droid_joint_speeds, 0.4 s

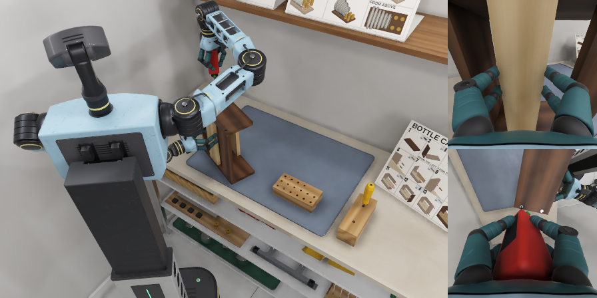R joints 101 56 -85 86 -84 105 81, 508 -317 446, -1 1 -100, -65 76 1, 20, tips 19 -18 129, 19 18 129, -19 16 129, -19 -15 129. L joints 31 -5 -91 61 70 26 56, 386 -276 190, 46 -89 0, -89 -46 0, 62, tips 18 38 130, 19 -40 131, -19 -40 131, -19 38 131. Torso joints 925. Base. Camera -820 -357 1291, 71 2 -71, -5 -100 -8

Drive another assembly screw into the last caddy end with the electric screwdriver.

[0.04, -0.01, -0.05, 0.00, 0.02, -0.01, -1.06, 0.96, 0.000, 0.000, 0.000, 0.000, 0.000, 0.000, 0.000, 0.000, 0.000, 0.000, 0.000, 0.000, 0.00, 0.00, 0.00, 0.00, 0.00, 0.00, 0.00, 0.57, 0.000, 0.000, 0.000, 0.000, 0.000, 0.000, 0.000, 0.000, 0.000, 0.000, 0.000, 0.000, 0.000, 0.000, 0.000, 0.000]
